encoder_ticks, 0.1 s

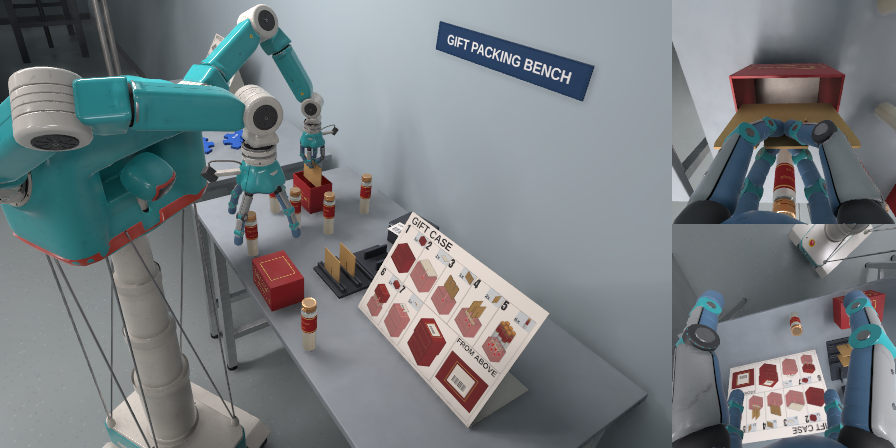R joints 124 31 -104 76 -49 79 149, 468 -37 416, 0 0 -100, 0 100 0, 126, tips 0 -73 123, 72 0 123, 0 72 123, -72 0 123. L joints 6 122 -68 108 -59 30 -7, 162 653 156, -1 3 -100, 97 25 0, 4, tips 0 8 123, 8 0 123, 0 -9 123, -9 0 123. Torso joints 607. Base. Camera 934 -639 916, -38 74 -56, 88 48 4
3454,2401,870,2910,1495,2948,3738,126,0,-73,123,72,0,123,0,72,123,-72,0,123,2121,3442,1276,3272,1382,2391,1969,4,0,8,123,8,0,123,0,-9,123,-9,0,123,607,0,0,2048

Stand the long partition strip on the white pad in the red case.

3454,2401,870,2909,1495,2948,3738,126,0,-73,123,72,0,123,0,72,123,-72,0,123,2116,3434,1279,3270,1371,2386,1978,0,0,4,120,-2,1,118,1,-2,120,-1,1,119,607,0,0,2048
